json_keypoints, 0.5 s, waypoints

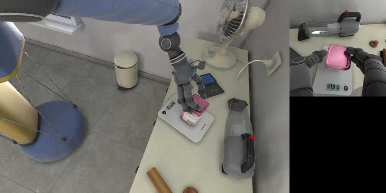R 896 -578 141, 33 -62 -71, -82 -56 11, 66, tips 0 -45 176, 15 35 177, -15 53 178. Camera 559 -852 654, 21 56 -80, 95 -31 3
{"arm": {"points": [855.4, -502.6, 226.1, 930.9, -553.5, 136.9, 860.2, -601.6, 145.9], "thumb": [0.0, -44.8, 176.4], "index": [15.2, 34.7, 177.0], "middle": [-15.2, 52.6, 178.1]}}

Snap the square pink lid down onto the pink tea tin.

{"arm": {"points": [854.5, -502.9, 209.4, 923.9, -557.8, 120.9, 865.3, -597.6, 128.3], "thumb": [0.0, -35.9, 175.3], "index": [15.2, 37.0, 176.9], "middle": [-15.2, 37.0, 176.8]}}
